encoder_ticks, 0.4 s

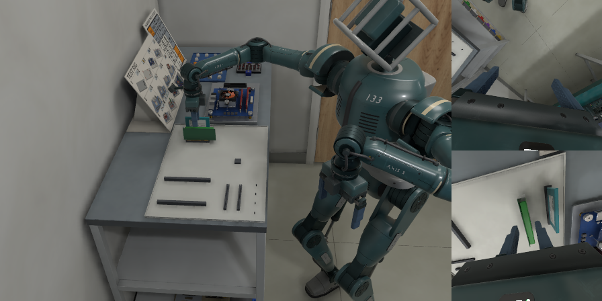R joints 73 75 -73 84 -94 91 42, 443 -505 957, 0 0 -100, -57 -82 0, 34. L joints 106 58 -84 108 105 -105 53, 413 262 1115, 0 0 -100, 0 100 0, 110. Torso joints 411. Base. Camera 1015 811 1916, -37 -70 -62, -87 50 -4
2883,2906,1216,2998,976,3079,2527,34,3254,2706,1090,3281,3238,849,2651,110,411,0,0,2048

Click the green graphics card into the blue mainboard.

2867,2905,1211,2996,975,3056,2527,34,3254,2705,1090,3281,3238,849,2651,110,411,0,0,2048
